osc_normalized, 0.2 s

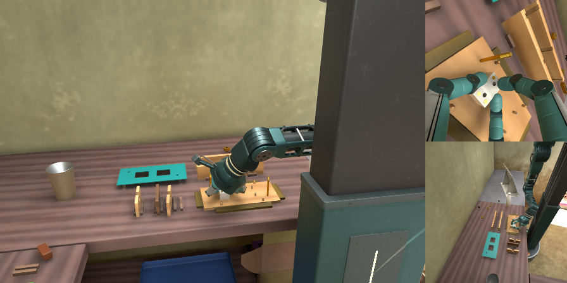R 198 234 43, 72 2 -69, 36 -86 36, 21, tips 0 -23 152, 10 6 148, -20 11 152. Base. Camera -621 358 534, 91 -11 -39, -13 -99 -3

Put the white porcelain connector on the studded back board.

[0.000, 0.001, 0.007, 0.000, 0.000, 0.000, 0.72, 0.000, -0.044, 0.019, 0.000, 0.000, 0.000, -0.050, 0.031, 0.019, 0.000, 0.000, 0.000]
